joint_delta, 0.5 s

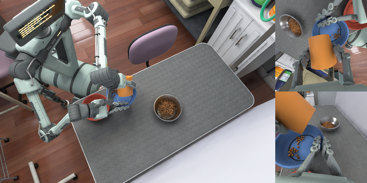R joints 33 38 -4 122 -114 82 11, 591 -172 960, 66 57 -50, 55 -81 -20, 5. L joints 121 -17 -99 44 106 -112 -12, 569 -109 1044, 13 33 -94, -91 -33 -24, 72. Torso joints 282. Camera 734 -391 1779, -13 35 -93, 93 37 1

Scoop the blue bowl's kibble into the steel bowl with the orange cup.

R513506489507488506495496 L467552485531369705385490
